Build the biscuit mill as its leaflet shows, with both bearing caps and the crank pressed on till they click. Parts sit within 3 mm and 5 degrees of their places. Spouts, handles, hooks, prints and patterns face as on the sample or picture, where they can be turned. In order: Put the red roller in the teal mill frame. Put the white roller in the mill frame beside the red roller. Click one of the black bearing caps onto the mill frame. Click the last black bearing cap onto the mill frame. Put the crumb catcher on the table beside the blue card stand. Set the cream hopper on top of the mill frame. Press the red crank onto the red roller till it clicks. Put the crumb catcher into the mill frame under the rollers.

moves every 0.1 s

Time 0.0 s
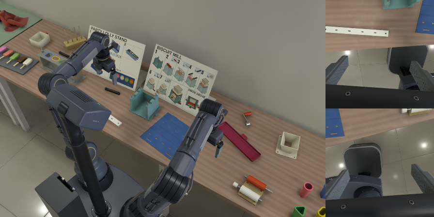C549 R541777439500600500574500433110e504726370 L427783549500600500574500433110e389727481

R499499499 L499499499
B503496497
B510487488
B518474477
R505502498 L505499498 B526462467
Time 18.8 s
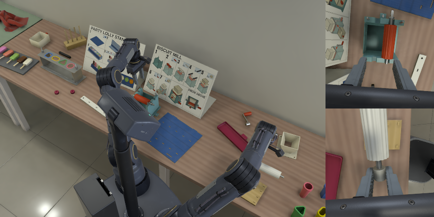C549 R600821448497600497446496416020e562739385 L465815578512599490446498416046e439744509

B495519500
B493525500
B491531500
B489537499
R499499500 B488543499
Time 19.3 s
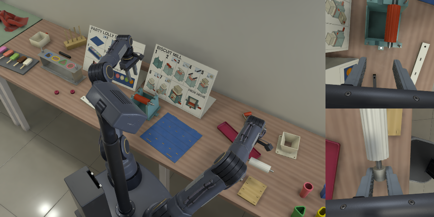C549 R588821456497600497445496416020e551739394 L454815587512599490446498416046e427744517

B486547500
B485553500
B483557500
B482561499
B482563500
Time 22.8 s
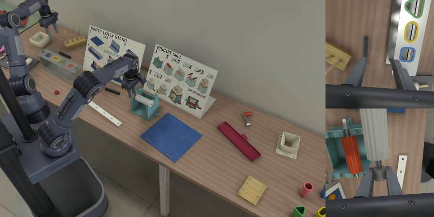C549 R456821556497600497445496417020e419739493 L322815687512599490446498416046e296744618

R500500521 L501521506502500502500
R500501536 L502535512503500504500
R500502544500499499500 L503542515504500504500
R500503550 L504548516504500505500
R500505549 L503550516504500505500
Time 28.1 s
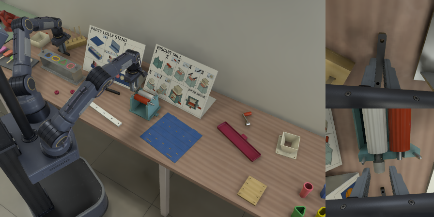C549 R455838588498600497446496416033e424757521 L324857699500600501446501416012e302762633

R470485516501497499500e488493507 L502451496500495500500
R460499521501497499500e485496513 L508451489500491500500
R455508524501497500500e485500517 L515457480500487500500
R454511524501496500500e485502519 L523466472499484500500
R452512525501496500500e484504520 L528473466500482500500
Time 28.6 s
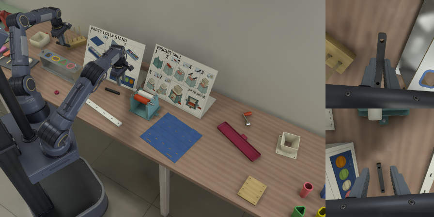C549 R433839600499600498452498412036e417755528 L332836691500600500465500406012e303749624

R454512524502496499500 L530478463500482500500
R460518520502497499500 L530479463500482500500
R469528516501497500500 L531479462499481499500
R481533509501498500500 L530480463499482500500
R492530504 L529481464499483500500
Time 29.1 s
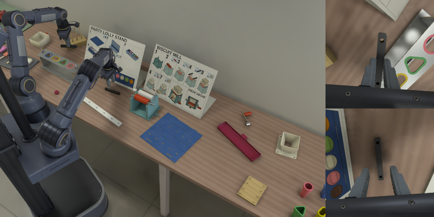C549 R417852609500600500456500410036e410760537 L347825672500600500497500400012e306738612

R498518500 L524484470500485500500
R500508498 L518487476500488499500
L511492485500493500500
L505496493
R500499499
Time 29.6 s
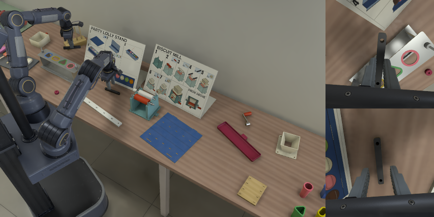C549 R417856609500600500456500410036e411761539 L354821664500600501511501401012e307735607

hold
hold
R500507499
R500514499
R501517499
R501516499500500500500
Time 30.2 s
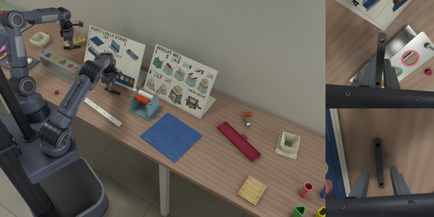C549 R417859609500600500456500410036e411764540 L354821664500600500511500401012e307735607

R500514499
R499513499
R499507499
R500502498
hold
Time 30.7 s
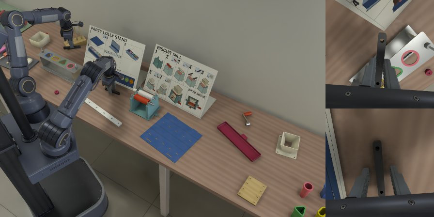C549 R418866609500600500456500410036e411766542 L354821664500600500511500401012e307735607

R500499499500500500464
hold
hold
hold
hold
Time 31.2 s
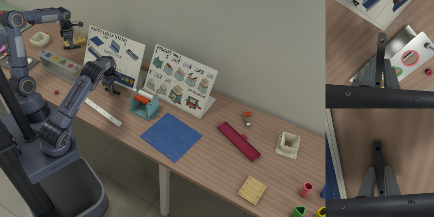C549 R418866609500600500456500410013e411767542 L354821664500600500511500401012e307735607

hold
hold
hold
R500488499 L509499491500497500500
R500474499 L519499483500495500500
R500459499500498500500e500484489 L531499474500493500500
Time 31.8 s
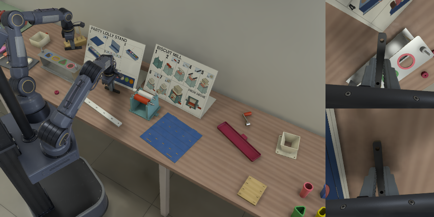C549 R418863609500600500456500410012e411764541 L356821662500600500514500401012e308734607

R500450498500495500500 L538500468500491499500
R501445498500491500500 L543500464500490499500
R501445496500489500500 L542500464500490500500
R507448488500486500500 L544501464500489500500
R515455478500483500500 L544501464500489500500
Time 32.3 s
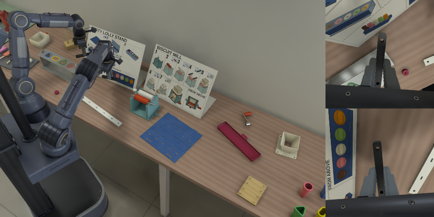C549 R419834607500600500471500404012e410753532 L379822644500600501532500405012e317734605

R524468467500482500500 L544500464500489500500
R529478459500481500500 L544500463499489500500
R532489455499482500500e520489462 L543500464500489499500
R533494454499483500500 L544500464500489499500
R534497453499483500500 L545500463500490499500
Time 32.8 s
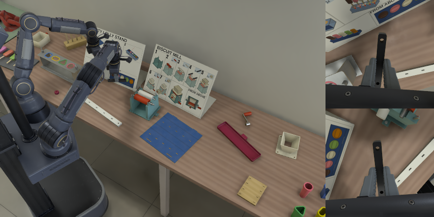C549 R433824588500600500503500400012e418745513 L401822626500600500550500413012e331736603

R534498453500483500500 L544500463500490500500
R533497454500483500500 L543500464500489500500e535512492
R532497454500483500500 L543500464500489499500
R532497454499483500500 L543501465500489499500
R533497453499483500500 L544501464500489499500
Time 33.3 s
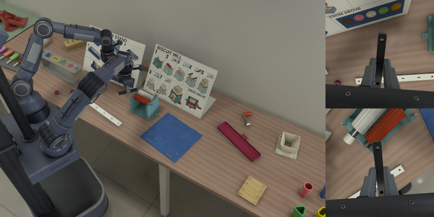C549 R451823564500600500533500406012e422742494 L424823608500600500565500424012e349741598

R533497454500483500500 L544501464499490500500
R532497455500483500500 L543500465499490500500
R532497455500483500500 L543500465500490499500
R532497456499483500500e505504475 L541501466500489499500
R531497456499483499500 L540503467500490499500
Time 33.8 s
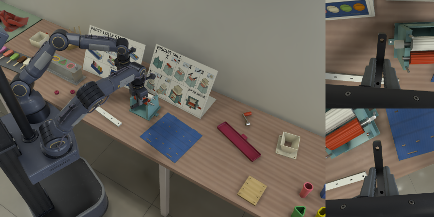C549 R468822541499600500560501420012e423742480 L447824589500600500578500438012e369753586

R530497458500484499500 L538506469500491500500
R523498467500487500500 L526511478500493500500
R515498478499491500500 L513514489500496499500
R507498489 L504510497
hold
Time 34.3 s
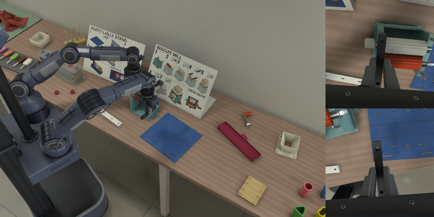C549 R479821526500600500574500433012e424743473 L459829579500600500584500446012e380765578

R499499499
hold
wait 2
R498499501 L498499501
R497498502 L497499502
hold
